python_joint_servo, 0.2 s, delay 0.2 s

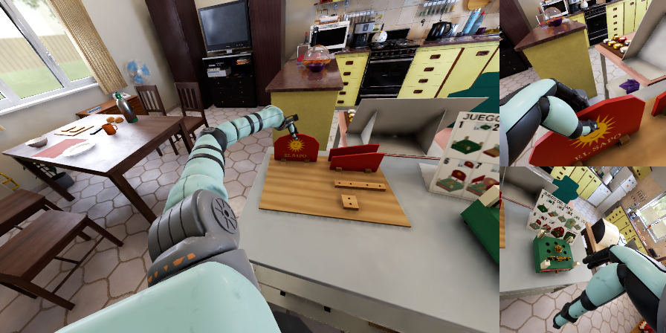R joints 144 65 -85 95 -112 112 -155, 444 -120 534, 0 0 -100, 100 0 0, 81, tips 13 -10 103, 18 89 104, 3 90 105. L joints 35 83 -28 63 95 -45 60, 566 635 154, 39 -32 -87, -64 -77 0, 13, tips 13 -26 104, 18 -52 105, 4 -52 105. Torso joints 239. Base. Head 64 36. Camera 100 81 575, 27 72 -63, 89 -44 -12
right.servo_j([2.515, 1.137, -1.481, 1.661, -1.953, 1.949, -2.710])
right.gripper.move(0.081)
right.move_thumb(0.013, -0.010, 0.103)
right.move_index(0.018, 0.089, 0.104)
right.move_middle(0.003, 0.090, 0.105)
left.servo_j([0.603, 1.447, -0.497, 1.096, 1.663, -0.788, 1.051])
left.gripper.move(0.013)
left.move_thumb(0.013, -0.026, 0.104)
left.move_index(0.018, -0.052, 0.105)
left.move_middle(0.004, -0.052, 0.105)
torso.move(0.239)
base.move(0.000, 0.000, 0.000)
head.move(1.118, 0.632)

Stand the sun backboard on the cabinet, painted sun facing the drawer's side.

left.gripper.move(0.002)
left.move_thumb(0.013, -0.032, 0.104)
left.move_index(0.018, -0.044, 0.105)
left.move_middle(0.004, -0.046, 0.105)
head.move(1.115, 0.632)
